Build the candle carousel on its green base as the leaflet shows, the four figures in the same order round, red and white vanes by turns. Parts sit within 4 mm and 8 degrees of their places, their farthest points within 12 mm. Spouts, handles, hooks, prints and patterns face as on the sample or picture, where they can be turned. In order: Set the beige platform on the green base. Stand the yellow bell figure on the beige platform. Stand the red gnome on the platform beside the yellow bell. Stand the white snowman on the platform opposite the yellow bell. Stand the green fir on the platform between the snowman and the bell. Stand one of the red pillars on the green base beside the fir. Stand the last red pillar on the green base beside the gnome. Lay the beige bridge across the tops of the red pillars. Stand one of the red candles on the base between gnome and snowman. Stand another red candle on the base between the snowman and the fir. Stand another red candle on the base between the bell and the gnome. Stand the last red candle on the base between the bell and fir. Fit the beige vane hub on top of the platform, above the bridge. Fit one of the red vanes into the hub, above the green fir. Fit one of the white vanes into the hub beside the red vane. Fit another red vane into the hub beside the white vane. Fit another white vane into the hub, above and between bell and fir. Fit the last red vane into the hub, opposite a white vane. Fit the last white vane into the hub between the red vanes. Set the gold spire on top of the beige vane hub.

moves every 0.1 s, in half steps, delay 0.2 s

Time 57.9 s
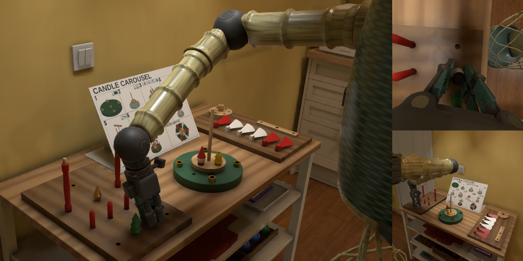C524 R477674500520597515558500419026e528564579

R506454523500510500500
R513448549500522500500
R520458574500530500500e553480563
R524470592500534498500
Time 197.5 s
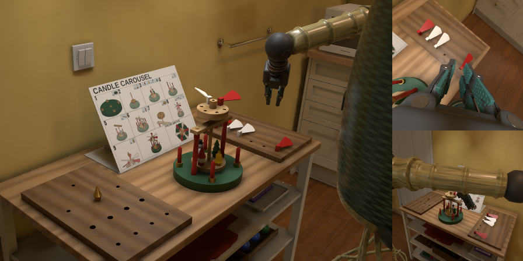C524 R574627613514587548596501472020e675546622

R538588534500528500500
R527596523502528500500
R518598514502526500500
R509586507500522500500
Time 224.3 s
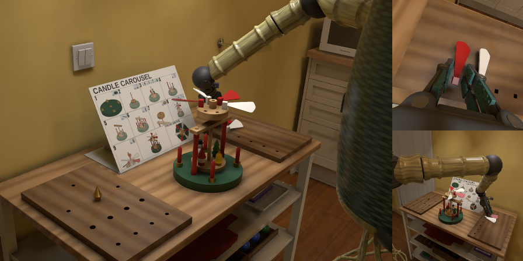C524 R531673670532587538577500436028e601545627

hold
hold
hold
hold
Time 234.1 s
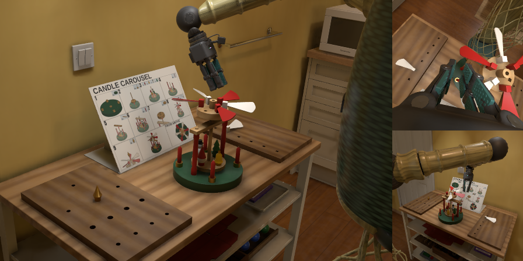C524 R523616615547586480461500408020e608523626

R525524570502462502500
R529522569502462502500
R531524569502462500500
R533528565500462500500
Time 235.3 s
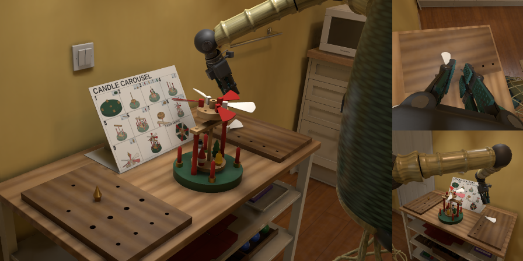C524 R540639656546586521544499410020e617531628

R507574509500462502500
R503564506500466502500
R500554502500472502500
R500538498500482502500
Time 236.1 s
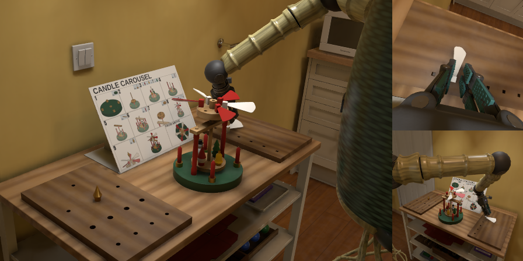C524 R542665660532587537577499436020e616539629

hold
R500508500502500500508
R500518498
R500524498502500502500
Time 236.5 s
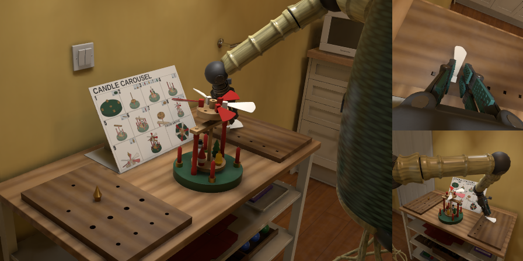C524 R542665660532587537577499436020e616539629

R500526498
R500522498
R500514498
hold
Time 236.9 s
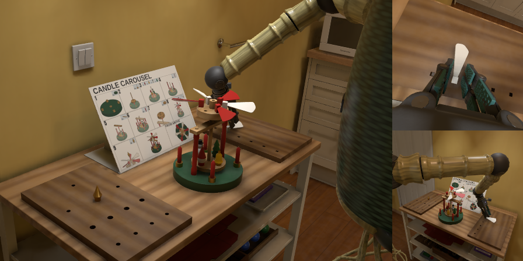C524 R542670661532587539577500436028e614541629

R500500498
R500498498
hold
hold
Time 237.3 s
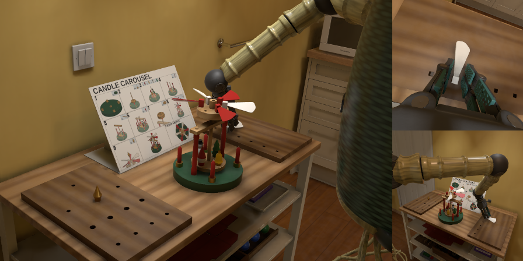C524 R542672660532587539577500436028e613542629

hold
R500498498500500500472
hold
hold
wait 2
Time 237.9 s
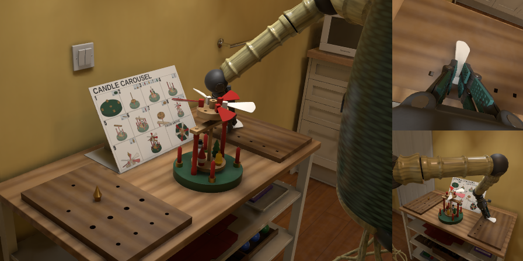C524 R542672660531587539577500437013e613542629

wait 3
R500484500
R500468500500502500500
R500450498502508500500
R500440496502518498500
R500436496500528498500e514486501
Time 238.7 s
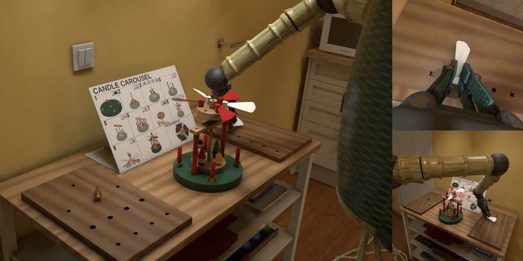C524 R542669661532587538577500436013e614540629

R500438498500536498500e506486499
R500440498500538498500e502482498
R497438494500538498500e498482498
R497436492500540498500e500482498
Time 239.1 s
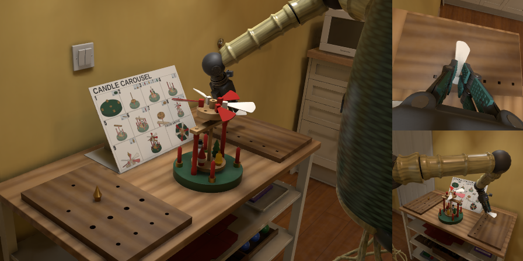C524 R542656660539587532563500423013e617537629

R497438492502540500500e498482498
R497440490500538498500e502490500
R495440488500538498500e502490500
R493440489500538498500e498486498
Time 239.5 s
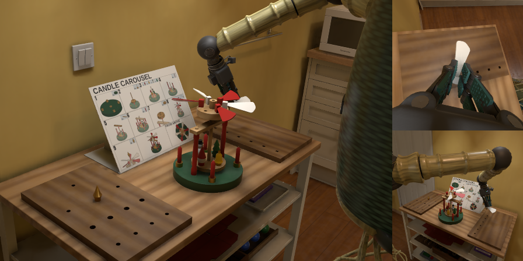C524 R542643659546587520538501408013e617533629

R492442485500538498500e500486498
R490440483500538500500e498484498
R488442481500538500500
R486442477500538498500
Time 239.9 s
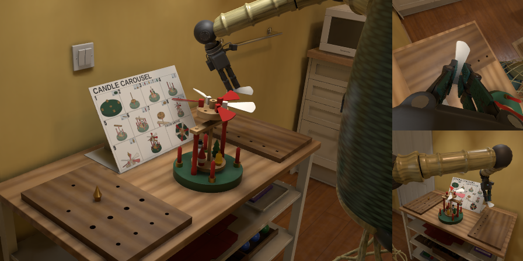C524 R540630657550586505510500400013e618530628

R483444474500540498500
R481450470500540498500
R478454466498538500500
R476460460498538500500
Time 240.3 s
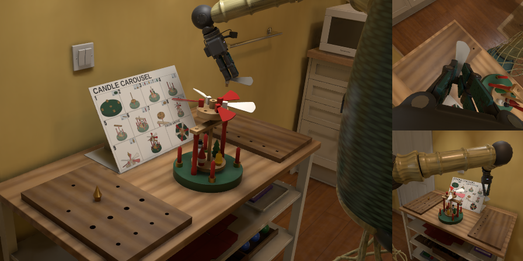C524 R537617652550586490480500402013e618527628

R473466454500538500500
R469476451500538498500
R467484449500538498500
R466490447498538500500
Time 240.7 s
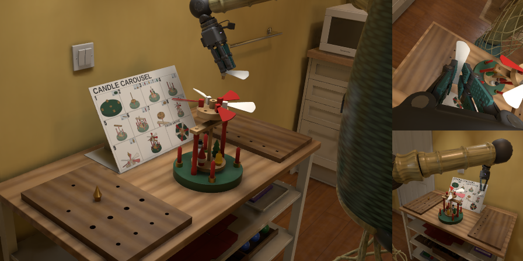C524 R532609644545586476453500412013e617524628

R468490445498538500500
R472492445500540500500
R472492443500540500500e516506502
R474492442498538502500
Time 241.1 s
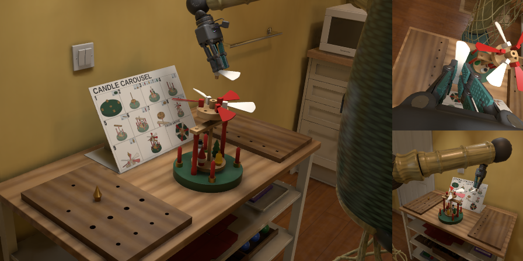C524 R525606632537586464430500429013e616523627

R478492442498538502500
R480490440500538500500
R482490440500538500500
R484492439498540500500
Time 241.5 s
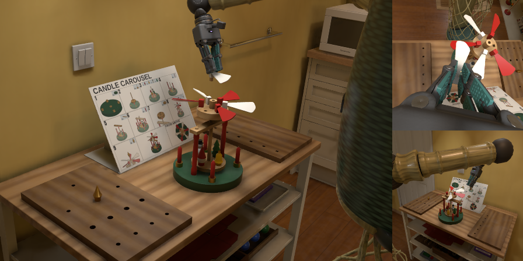C524 R519605620524586455412500452013e620524628

R486492441498540502500
R488492441500538502500
R492492441500538500500
R494492438498538500500
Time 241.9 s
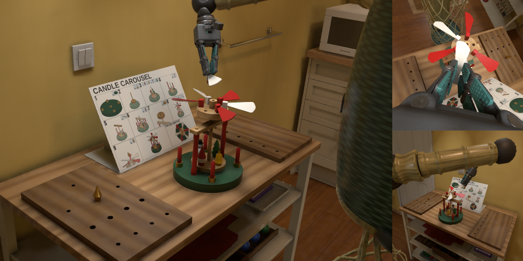C524 R515603607510586450402500480013e625523628

R494492438498538500500
R496492438500538502500
R496496440500540502500
R496500440500540500500e532512501
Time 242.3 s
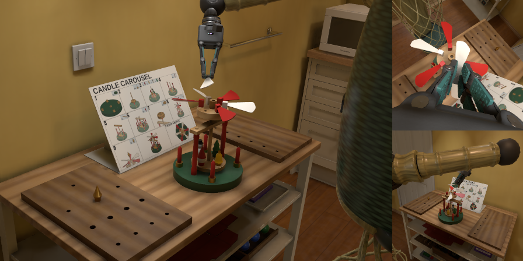C524 R513601594496586448400500509013e632523628

R496504440500538500500e524508500
R496512440500538500500
R496518446498536500500
R498526460498532502500
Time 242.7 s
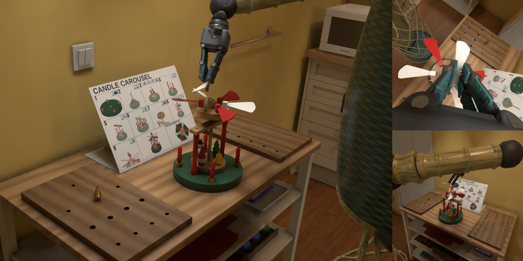C524 R512601581480586453408500538013e639524628

R500532476500528502500
R499530488500518500500
R500524496500508500500
R500516500
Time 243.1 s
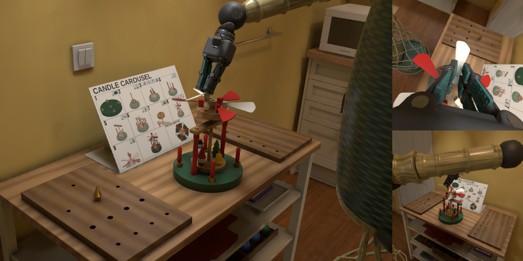C524 R512607572469585459420500560013e641525628

R500508500
hold
R500502498
hold
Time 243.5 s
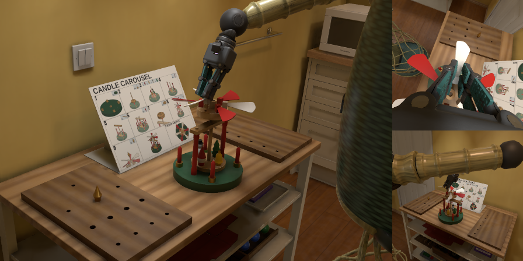C524 R511611572467585459422500563013e640525628

hold
hold
R498504498500502500500
R498508496500504500500
R498510496
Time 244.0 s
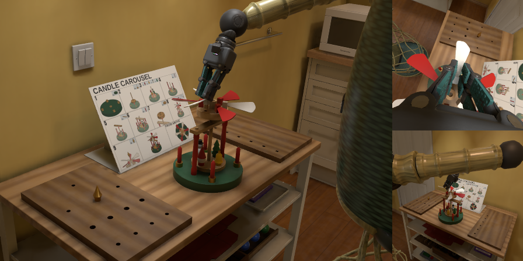C524 R511611572467585460422500563013e640525628

R498510498
R500510500
R500506498
R500502498
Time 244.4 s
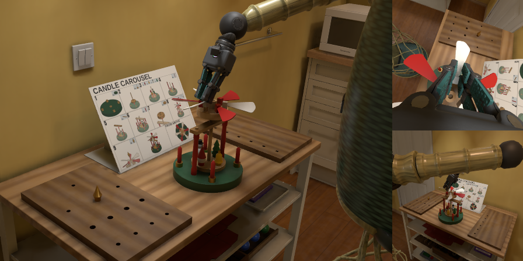C524 R511613572466585460423500564013e639525628

R500502498
hold
hold
R500512496506500495500
R499522494512500495500
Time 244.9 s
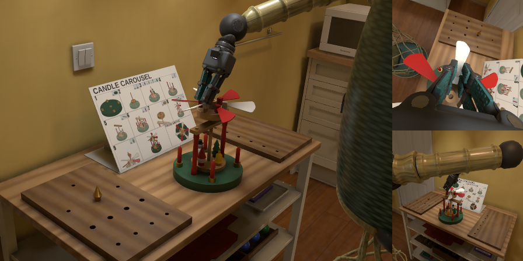C524 R511614572466585460423500564013e639525628

R497524494510500497500
R500524498
hold
hold
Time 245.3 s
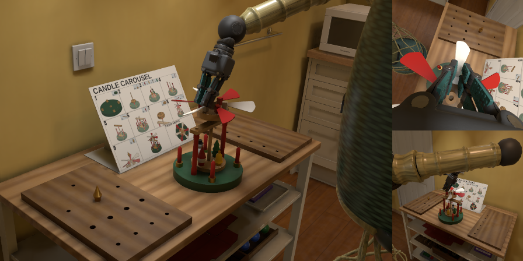C524 R511617571468588465423498564013e635523628

R502502502496500502500
R502492504492500505500
R502492502492500505500
R500494500
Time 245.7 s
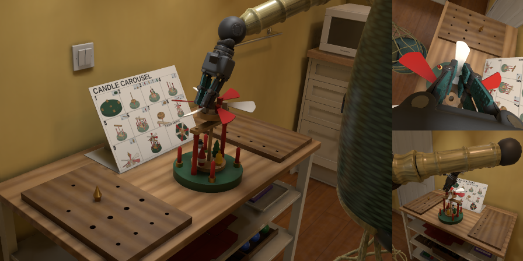C524 R511617571468588464423498564013e636524628

hold
R498498498502500500500
R500498498
hold
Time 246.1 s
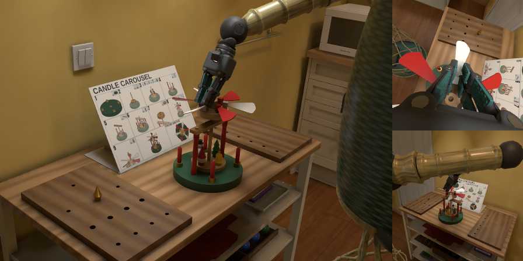C524 R511616572466586461423498564013e638525628

hold
hold
R500498498500500500510
R500498498500500500507
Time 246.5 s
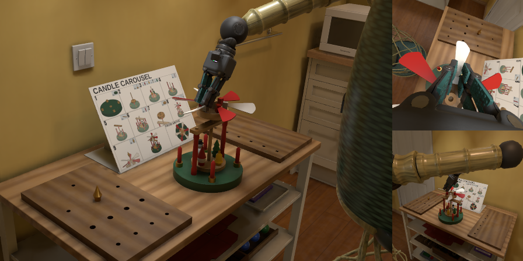C524 R511616572466586462423498564013e638525628

hold
hold
hold
hold
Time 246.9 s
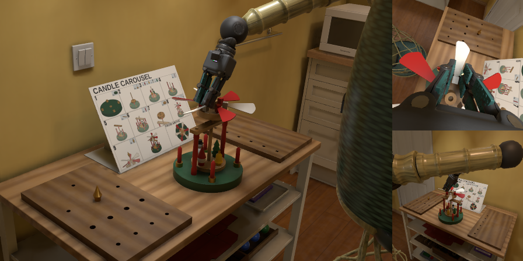C524 R511616571466586461423498564020e638525628

hold
R500484498
R496470496502498500500
R473464489506488495500
R446470481509478493500
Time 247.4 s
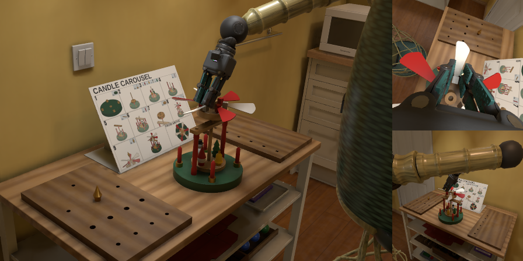C524 R511615571466586461423498564020e638525628

R421498476511474491500e376462491
R411528471511474491500
R410544469513472493500
R415548473514472495500
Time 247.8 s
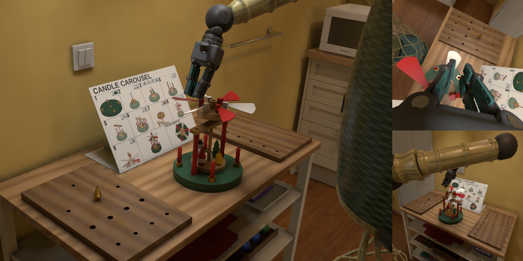C524 R501610569475589463415498553020e622518627

R419552470514472497500
R420554466514472497500
R419554458516472496500
R421554454516472498500
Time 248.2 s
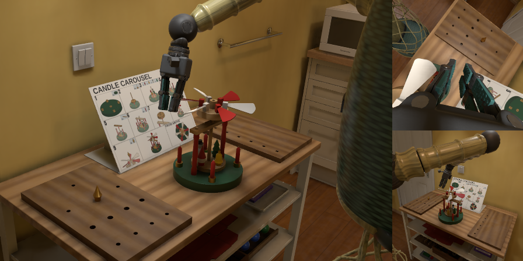C524 R482621563488594467406499533020e590516620

R427554451516472498500
R430552449516474500500
R432552445516474502500
R436552442516472502500
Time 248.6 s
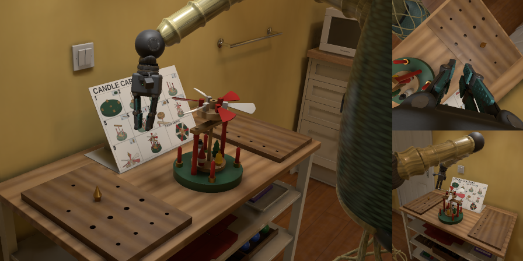C524 R465633553497597476401500512020e563519609

R440552440516472502500
R441552438514472503500
R441554438514472503500
R444556439515474505500
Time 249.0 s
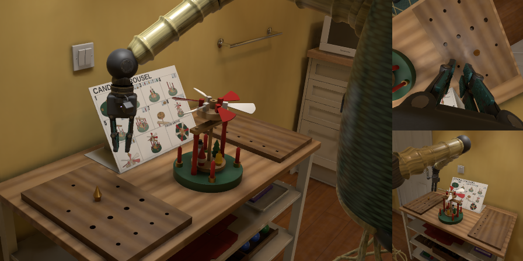C524 R450644540501599487400500491020e541524593

R455554450513478507500
R466546463511482505500
R482536482508488503500
R493524493504494504500
